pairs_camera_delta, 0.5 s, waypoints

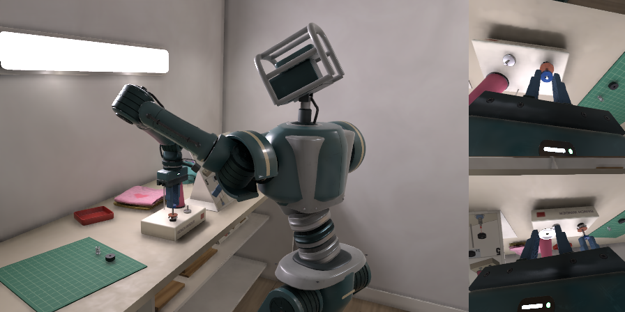R -62 129 1363, -54 80 27, -18 20 -96, 31. L -209 160 1285, -3 98 21, -49 17 -86, 23. Base. Camera 553, 3 -98 -21

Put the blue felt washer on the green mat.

R: grip=-4 | L: position x=-2 y=-21 z=-5 rotation rx=+0.0 ry=+0.0 rz=+0.1 grip=-3 | base forward=+0 left=+0 turn_left=+0.0
